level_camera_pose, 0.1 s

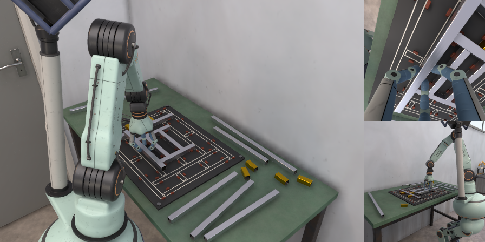R -177 794 1003, 1 100 0, 80 0 60, 28, tips 0 -19 148, 20 13 147, -20 12 147. Base. Camera 844, -2 56 83, 100 3 0
R456699501501600500580500560028t500500500i500500500m500500500 B500500500

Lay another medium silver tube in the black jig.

R455700501500600501580500560013t500510496i498493498m502494498
